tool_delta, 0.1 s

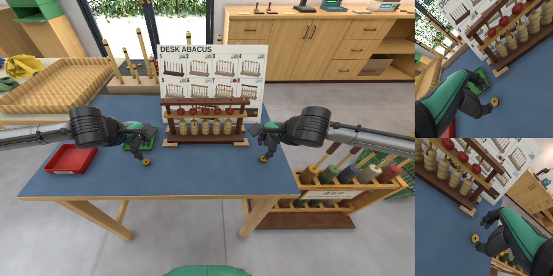R 188 411 329, 0 100 -1, 1 1 100, 40, tips 15 19 124, 24 74 125, 6 74 125, -10 41 61, -22 40 56. L -204 402 318, -1 100 -1, 0 -1 -100, 40, tips 15 -20 124, 23 -74 125, 6 -75 125, -10 -40 62, -21 -39 56. Base. Camera 474, 0 74 68, 100 0 0

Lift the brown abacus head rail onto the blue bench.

R511509452500500500501t500500500i500500500m500500500r500500503l500500501 L514486446500501499501t500501500m500499500r500499502l500500503 B500500500
